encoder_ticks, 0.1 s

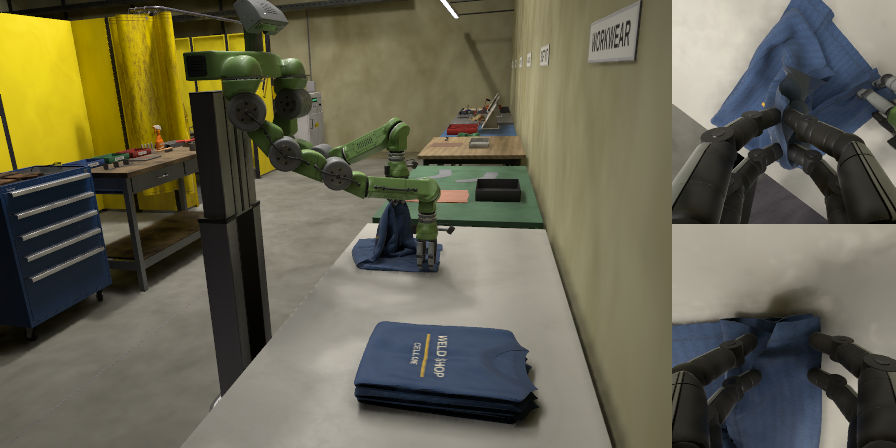R joints -23 37 16 29 150 98 -96, 593 19 826, 0 0 -100, -3 -100 0, 44, tips 19 -30 147, 18 30 146, -18 30 146, -18 -30 146. L joints -4 -24 85 54 115 154 -108, 468 173 1004, -1 0 -100, 68 -73 0, 0, tips 17 7 148, 18 -10 148, -18 -7 148, -18 10 148. Torso joints 778. Base. Camera 764 -1614 1448, -27 92 -28, 96 27 -5
1789,2471,2224,2379,3758,3165,958,44,19,-30,147,18,30,146,-18,30,146,-18,-30,146,2006,1771,3020,2660,3358,3796,818,0,17,7,148,18,-10,148,-18,-7,148,-18,10,148,778,0,0,2048

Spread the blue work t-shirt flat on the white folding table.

1790,2466,2232,2382,3755,3173,954,44,19,-31,147,18,30,146,-18,30,146,-18,-31,146,2006,1771,3020,2660,3358,3796,818,0,19,-22,130,18,31,121,-18,32,121,-18,-29,122,778,0,0,2048
